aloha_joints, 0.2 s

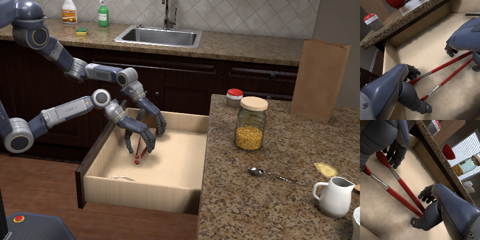R joints -57 31 21 74 -43 -66 29, 536 70 23, 20 -18 -96, 98 13 18, 56, tips 15 11 124, 21 82 126, 4 82 125, -13 83 122, -28 85 110. L joints 63 48 -84 91 46 -58 24, 536 219 22, -4 -20 -98, -100 9 2, 88, tips 15 4 124, 21 -98 126, 4 -98 125, -13 -98 121, -27 -95 107. Torso joints 526. Camera 782 -1088 723, -8 90 -44, 99 12 6
[1.097, 0.844, -1.466, 1.590, 0.795, -1.009, 0.411, 0.91, 0.015, 0.004, 0.124, 0.021, -0.098, 0.126, 0.004, -0.098, 0.125, -0.013, -0.098, 0.121, -0.027, -0.095, 0.107, -0.994, 0.542, 0.368, 1.294, -0.758, -1.161, 0.503, 0.58, 0.015, 0.011, 0.124, 0.021, 0.082, 0.126, 0.004, 0.082, 0.125, -0.013, 0.083, 0.122, -0.028, 0.085, 0.110, 0.526]

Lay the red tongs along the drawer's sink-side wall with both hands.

[1.097, 0.845, -1.466, 1.591, 0.795, -1.010, 0.413, 0.86, 0.015, 0.000, 0.124, 0.021, -0.094, 0.126, 0.004, -0.093, 0.125, -0.013, -0.093, 0.121, -0.028, -0.090, 0.109, -0.995, 0.541, 0.368, 1.296, -0.758, -1.161, 0.503, 0.53, 0.015, 0.016, 0.124, 0.021, 0.078, 0.126, 0.004, 0.078, 0.125, -0.013, 0.079, 0.122, -0.028, 0.082, 0.110, 0.526]
